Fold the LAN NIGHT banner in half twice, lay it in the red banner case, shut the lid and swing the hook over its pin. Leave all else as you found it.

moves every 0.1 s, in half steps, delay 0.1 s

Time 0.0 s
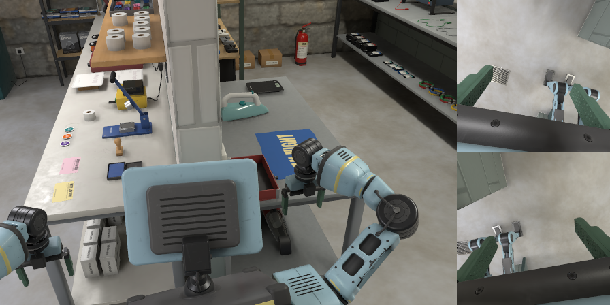C533 R552718500500600500596501529110e600675441 L364731443499600500596501529110e352676367

hold
R500494500 L500494500
R502482499e499482496 L500482500e501484497
R501468497e497462492 L501468497e502466496
R499456498e496452493 L502456499e505456497
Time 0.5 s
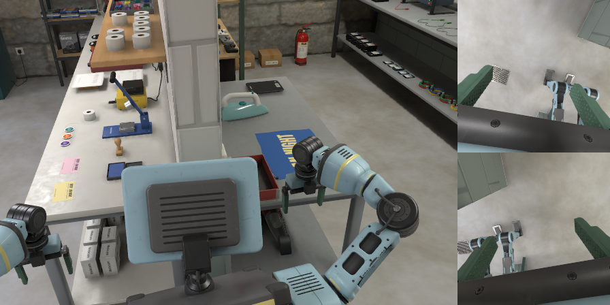C533 R552714500499600500596501529110e600671440 L364727443499600500596501529110e352672366

R500448500e493450493 L500448500e508454497
R500452500e496454493 L500452500e505456497
R500458500e497456495 L500458500501500502500e505456497
R500462500502500499500e497458495 L500462500e503458498
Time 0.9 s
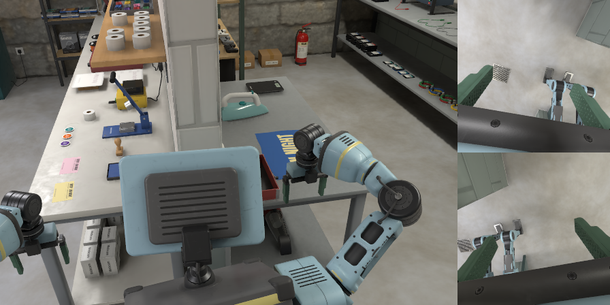C533 R552704499499600500596501529110e599663440 L364717443499600500596501529110e353665366

R501460502e497458495 L500460500e504460499
R500462500e498460497 L500462500e503462501
R498462501e498458497 L499462503e503460501
R499460503e496458498 L499460503e503458501
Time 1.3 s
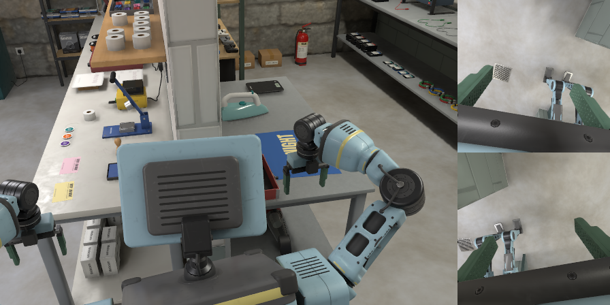C533 R552694500500600501596500529110e598651439 L364707443499600501596501529110e354654366

R501466502498500501500e497460499 L500466500499500498500e503460501
R500480500e500468500 L500480500e501468502
R498496501
L500502500
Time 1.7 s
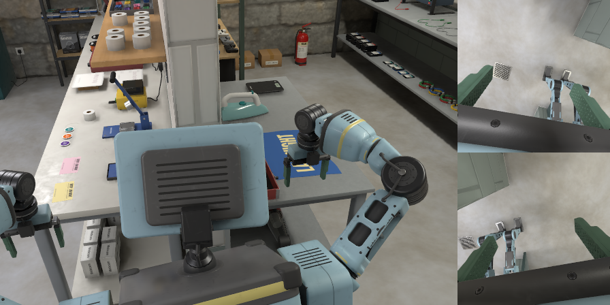C533 R552690500499600500596501529110e597645439 L364703443499600500596501529110e355647366

hold
hold
hold
hold
hold
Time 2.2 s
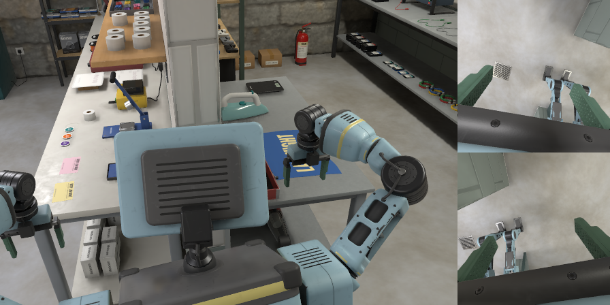C533 R552690500499600500596501529110e597645439 L364703443499600500596501529110e354647366

B500498501
B499497502
B499496502
B499495502
R500500500 B499494503
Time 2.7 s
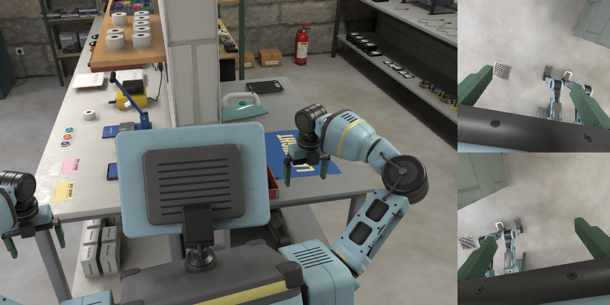C533 R553690500499600500596501529110e599645439 L365703442499600500596501529110e356647366

B499494504
B499493504
B499491504
B498490505
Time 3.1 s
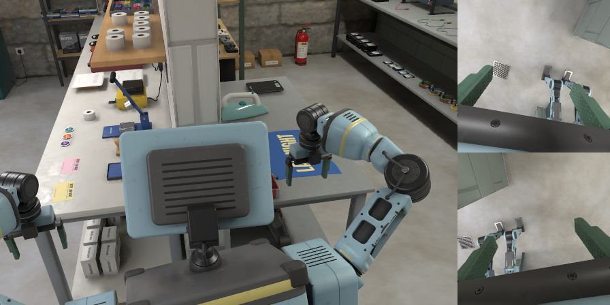C533 R554690501499600500595501530110e601645441 L367703441499600500595501530110e359647364

B498489505
B498488506
B498487507
B498487507
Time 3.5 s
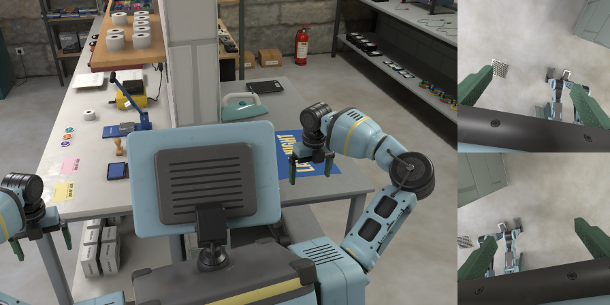C533 R557690503499600500595501532110e605645444 L371703440499600500595501532110e365647363

B498486507
B497484508
B497483509
B497483509
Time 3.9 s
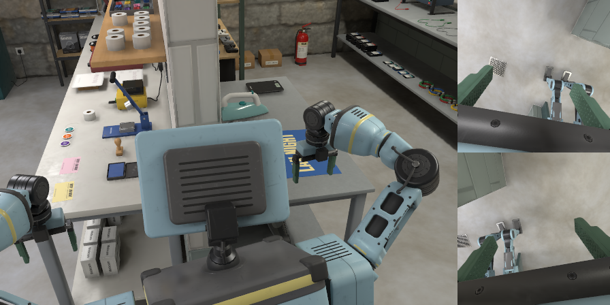C533 R560690506499600500594501534110e610645448 L376703438499600500594501534110e372647361

B497482509
B497481510
B497480510
B497479511
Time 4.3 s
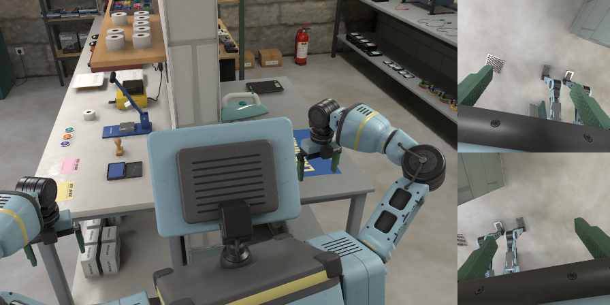C533 R564690509499600500593501537110e614645451 L381703436499600500593501537110e378647359

B496478511
B496477512
L500500500 B496476512
B496475513
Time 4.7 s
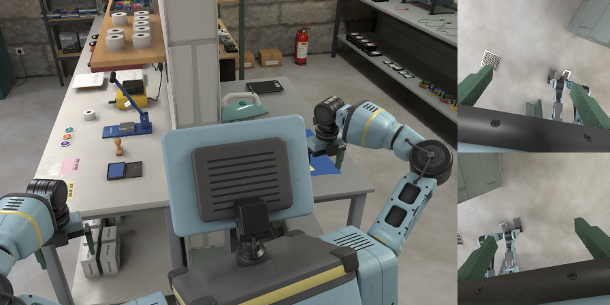C533 R569690512499600500592501540110e621645457 L388703434499600500592501540110e388647357

B496475513
B496474513
B496473513
B496472514
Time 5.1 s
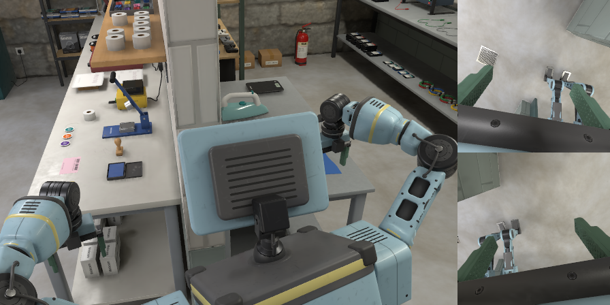C533 R574690518499600500590501544110e630645466 L398703431499600500590501544110e402647354

B496472515
B495471515
B495470515
B495470516
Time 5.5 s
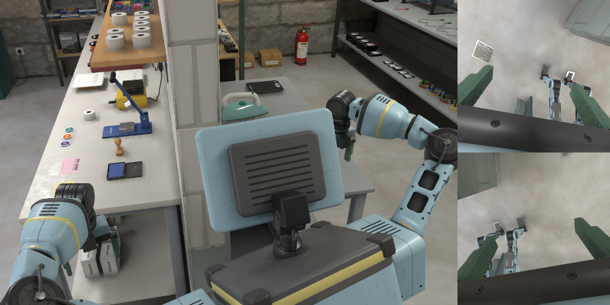C533 R580690523499600500588501548110e638645474 L407703429499600500588501548110e416647352

B495469516
B495468516
B495467517
B495467517
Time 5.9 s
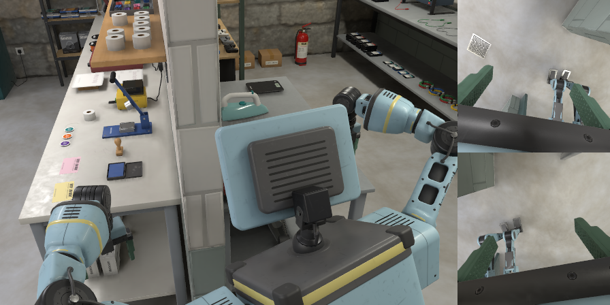C533 R586690530499600500585501552110e646645484 L418703427499600500585501552110e431647350

B495467517
B495466517
B494465518
B494464518
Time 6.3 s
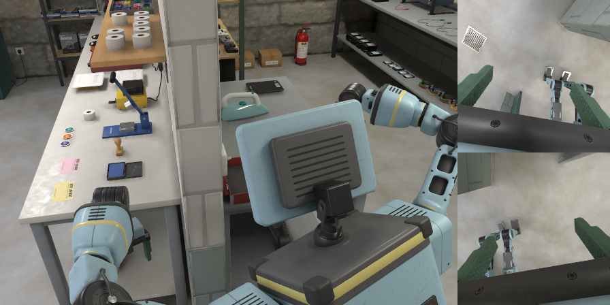C533 R591690536499600500583501556110e653645491 L429703426499600500583500556110e443647350

B494464519
B495464519
B495463519
B494462519
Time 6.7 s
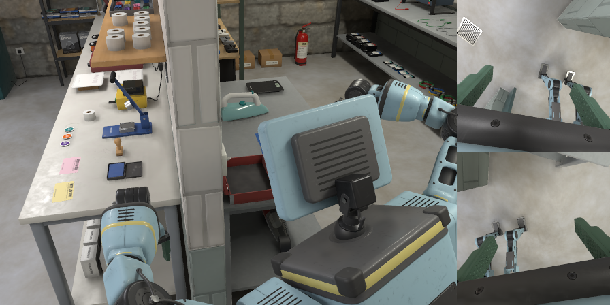C533 R598690545499600500579501561110e663645506 L443703424499600500579501561110e464647350

B494462519
B494462519
B494462520
B494461520
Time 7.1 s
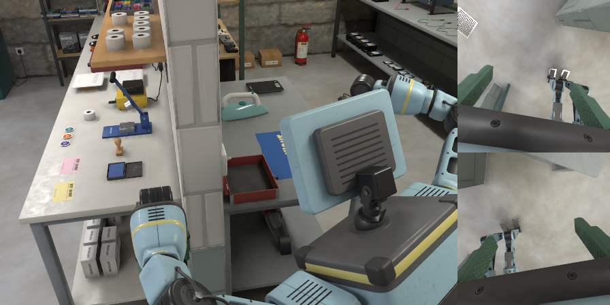C533 R604690554499600500575501566110e671645519 L456703424499600500575501566110e482647351

B494461520
B494460520
B494460521
B494460521
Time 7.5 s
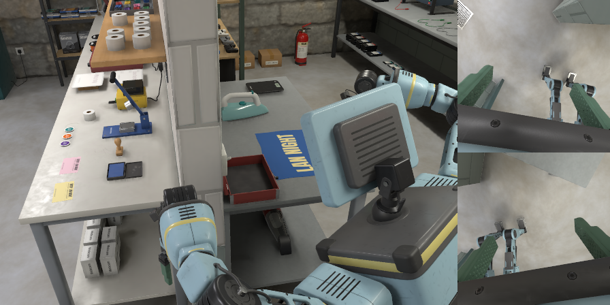C533 R609690564500600500571501570110e679645533 L470703425499600500571501570110e500647353

B494460521
B494459521
B494459521
B494459520
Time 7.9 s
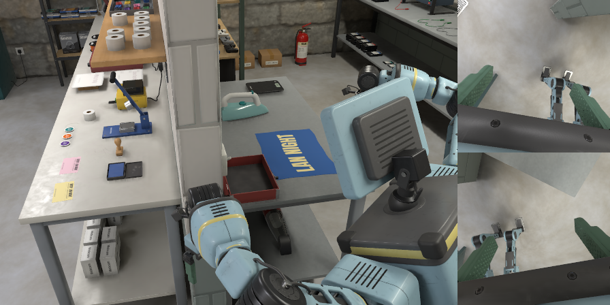C533 R614690574500600499566501575110e685645548 L484703426499600500566501575110e519647357

B493459520
B493459521
B494459522
B494459522
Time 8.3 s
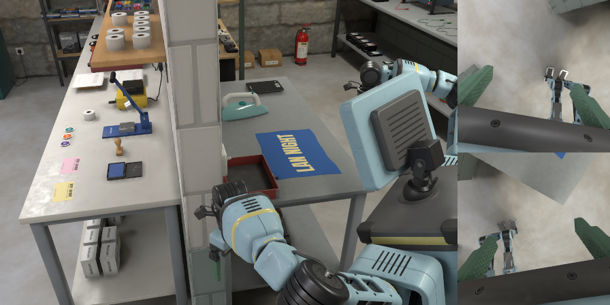C533 R619690585500600499561501579110e691645563 L498703429499600500561501579110e537647362

B494459521
B494458521
B494458521
B493459521
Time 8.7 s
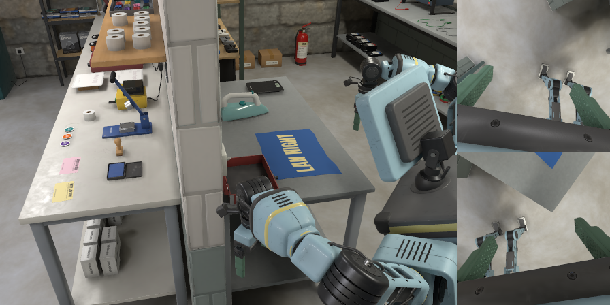C533 R622690594500600499557501582110e695645575 L510703432499600500557501582110e551647366

B493459521
B494459521
B494459521
B494459521
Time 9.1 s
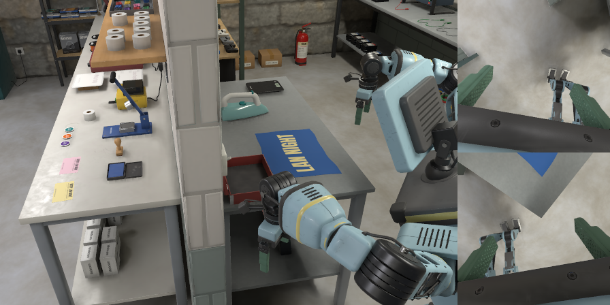C533 R625690605500600499551501586110e699645591 L524703436499600500551500586110e569647373

B494459521
B494459521
B494460521
B494460520
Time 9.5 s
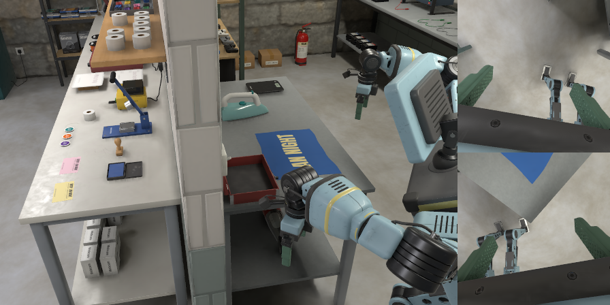C533 R627690618500600499545501589110e703645611 L539703442499600500545501589110e591647384

B493460520
B494461520
B494461520
B494461520
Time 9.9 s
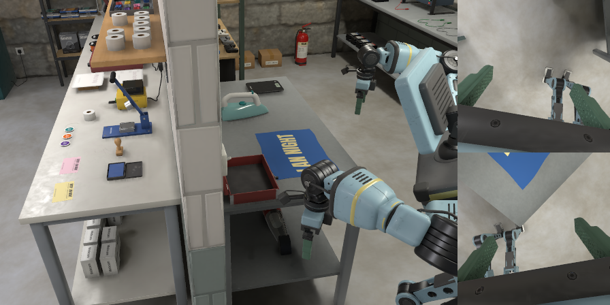C533 R629690628500600499540501592110e704645623 L551703447499600500540501592110e603647390

B494461520
B494462520
B494462520
B494463519
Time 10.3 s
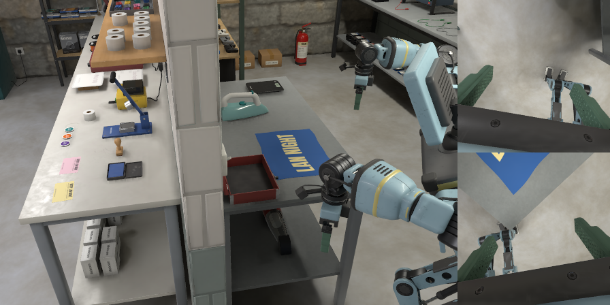C533 R629690640500600499533501594110e705645642 L564703454499600500533501594110e622647402

B494463519
B495464518
B495464518
B494464518
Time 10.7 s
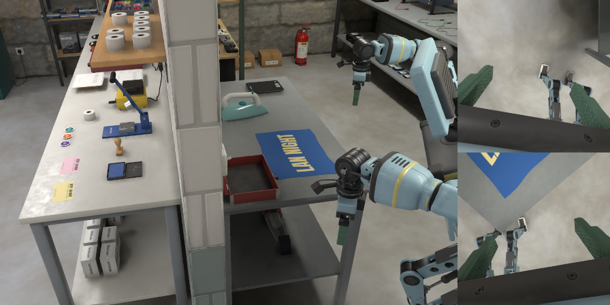C533 R630690650500600499528501596110e705645656 L575703461499600500528501596110e636647413

B494465518
B495466518
B495466518
B495467517
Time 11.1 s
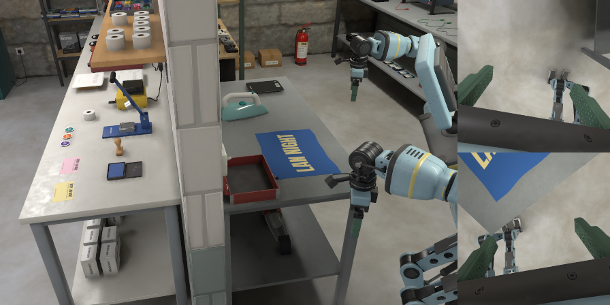C533 R629690660500600499523501597110e704645670 L585703468499600500523501597110e648647423

B495467516
B495468516
B495469516
B495470516
